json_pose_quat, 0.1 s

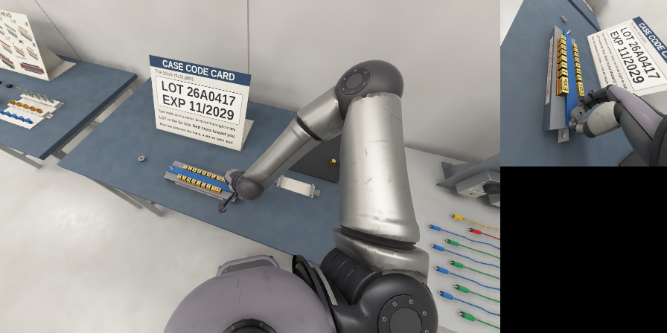R 391 -2 59, -1 1 -100, 95 32 -1, 21, tips 13 22 104, 20 56 105, 5 56 106, -8 34 49. Base. Head -10 59. Camera 117 -12 646, 51 -9 -86, -18 -98 0
{"arm": {"position": [0.391, -0.002, 0.059], "rotation": [0.008, -0.583, -0.813, -0.003], "gripper": 0.021, "thumb": [0.013, 0.022, 0.104], "index": [0.020, 0.056, 0.105], "middle": [0.005, 0.056, 0.106], "ring": [-0.008, 0.034, 0.049]}, "base": [0.000, 0.000, 0.000], "head": [-0.181, 1.027]}

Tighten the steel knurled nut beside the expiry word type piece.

{"arm": {"position": [0.392, -0.004, 0.059], "rotation": [0.006, -0.787, -0.617, -0.001], "gripper": 0.007, "thumb": [0.013, 0.033, 0.102], "index": [0.019, 0.050, 0.104], "middle": [0.005, 0.050, 0.104], "ring": [-0.008, 0.035, 0.048]}, "head": [-0.182, 1.027]}
